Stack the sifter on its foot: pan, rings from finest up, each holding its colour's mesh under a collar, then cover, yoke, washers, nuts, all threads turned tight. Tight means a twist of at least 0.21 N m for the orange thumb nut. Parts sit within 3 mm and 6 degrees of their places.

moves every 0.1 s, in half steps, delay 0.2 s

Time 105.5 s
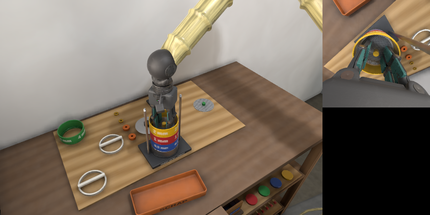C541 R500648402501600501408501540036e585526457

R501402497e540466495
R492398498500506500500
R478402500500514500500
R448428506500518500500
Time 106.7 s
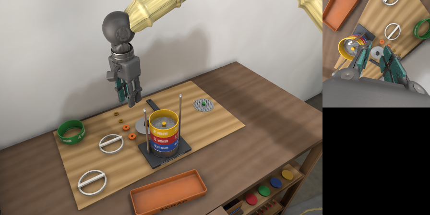C541 R470624406502600500423501564033e574522444

R440586507499520503500
R447592507502520503500
R456596506502522503500
R469592504501520502500
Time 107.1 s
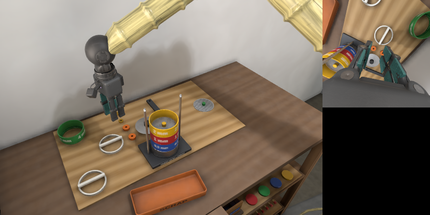C541 R455641407502600500434502576033e559532438

R481584503499516503500e464542486
R489564502499512503500
R497544499501508502500
R500522500
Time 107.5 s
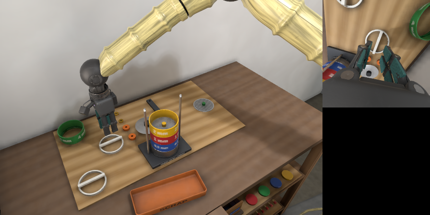C541 R448661409502600500446501584033e548543434

R502510499
hold
hold
R500500500
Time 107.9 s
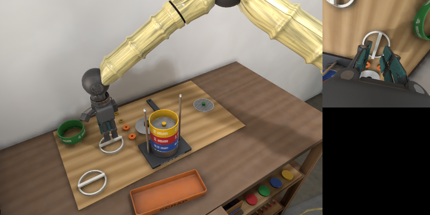C541 R447667409501600501449500586033e546546433

hold
R500504500
R500524500
R500544500
R500548500
R500536500
